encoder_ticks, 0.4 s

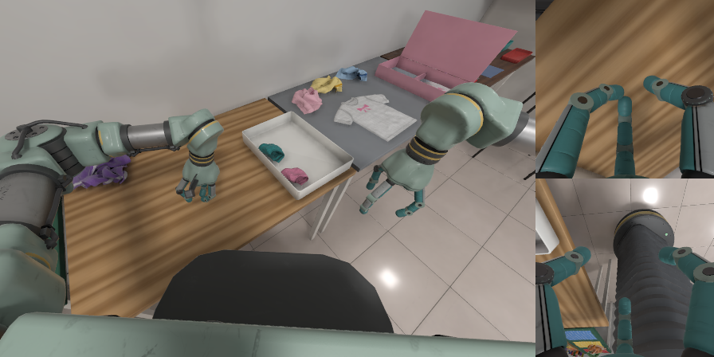R joints 90 62 -87 124 -113 106 26, 377 -258 1000, -10 14 -98, -99 -6 10, 89, tips 0 -53 147, 46 26 146, -46 26 147. L joints 79 39 -91 110 -142 126 145, 428 224 911, -12 23 -97, -44 86 26, 19, tips 0 34 147, 8 -5 147, -8 -5 146. Torso joints 398. Base. Head 3 52. Camera 101 5 1426, 62 3 -79, 5 -100 0
3067,2748,1058,3454,757,3259,2339,89,0,-53,147,46,26,146,-46,26,147,2951,2490,1017,3303,428,3480,3698,19,0,34,147,8,-5,147,-8,-5,146,398,0,0,2048,2080,2635

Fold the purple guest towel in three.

3067,2748,1058,3451,757,3258,2335,90,0,-53,147,46,27,146,-46,27,147,2951,2488,1017,3300,429,3480,3697,20,0,33,147,8,-5,147,-8,-5,147,398,-39,77,2031,2080,2635
